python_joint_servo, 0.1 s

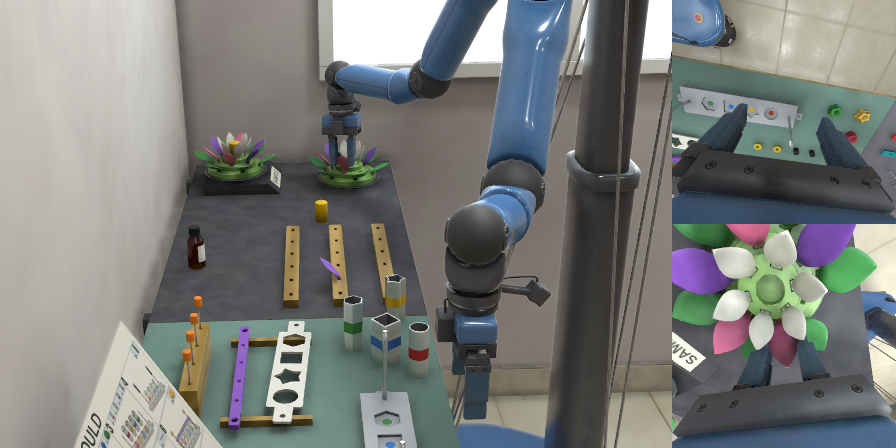R joints 50 22 65 4 -94 -123, 385 -558 897, -2 13 -99, -96 29 6, 36. L joints 70 28 80 0 -108 -70, 255 700 1028, 0 0 -100, 0 100 0, 94. Torso joints 831. Base. Camera 446 1746 1729, -2 -92 -40, -100 2 -1
right.servo_j([0.874, 0.381, 1.136, 0.067, -1.632, -2.152])
right.gripper.move(0.036)
left.servo_j([1.223, 0.480, 1.401, 0.000, -1.881, -1.223])
left.gripper.move(0.094)
torso.move(0.831)
base.move(0.000, 0.000, 0.000)

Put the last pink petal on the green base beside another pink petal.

right.servo_j([0.878, 0.392, 1.083, 0.067, -1.590, -2.158])
right.gripper.move(0.034)
left.servo_j([1.221, 0.477, 1.410, -0.001, -1.886, -1.221])
